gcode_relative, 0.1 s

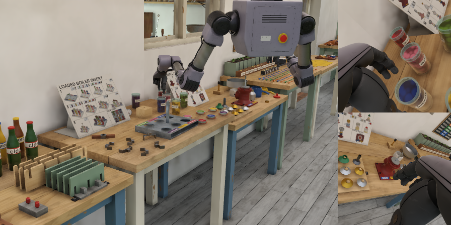R 497 -331 318, 6 0 -100, 100 0 6, 96, tips 15 -12 123, 26 105 124, 5 106 125, -16 106 122, -40 102 103. L 566 380 153, 0 0 -100, -100 0 0, 70, tips 15 -4 125, 24 -89 125, 5 -89 125, -11 -40 66, -27 -38 60. Base. Camera -1824 913 709, 93 -23 -28, -23 -97 2

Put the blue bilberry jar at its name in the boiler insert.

T2 G91 G1 X0.0 Y0.0 Z0.0 A0.0 B0.0 C0.0 S70.2
M100 (base) 13.5 -20.5 1.6
